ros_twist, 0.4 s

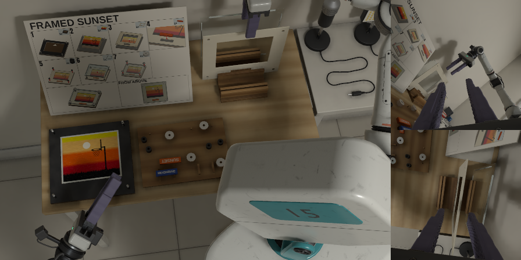R 539 -313 1077, 0 0 -100, 87 -50 0, 46. L 435 181 975, 28 -90 34, -49 17 86, 40. Base. Camera 41 234 2131, 31 -23 -92, -61 -80 0

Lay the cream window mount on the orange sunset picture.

right_twist: {linear: {x: 0.000, y: -0.001, z: -0.098}, angular: {x: 0.00, y: 0.00, z: 0.00}}
right_gripper: {position: 0.046}
left_twist: {linear: {x: 0.000, y: 0.000, z: 0.000}, angular: {x: 0.00, y: 0.00, z: 0.00}}
left_gripper: {position: 0.040}
cmd_vel: {linear: {x: 0.000, y: 0.000}, angular: {z: 0.000}}
